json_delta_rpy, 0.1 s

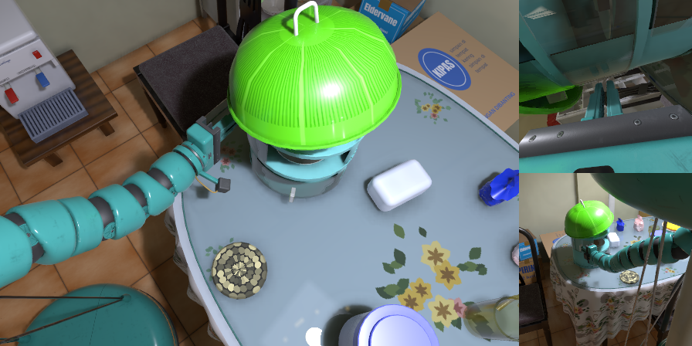R 721 108 168, 96 24 -13, -13 -3 -99, 7. Camera 503 -250 833, 25 31 -92, 80 -60 1

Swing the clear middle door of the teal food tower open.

{"arm": {"position": {"x": 6.6, "y": 7.0, "z": 0.3}, "rotation": {"roll": 0.1, "pitch": -0.1, "yaw": -1.2}, "grip": 0.08}}
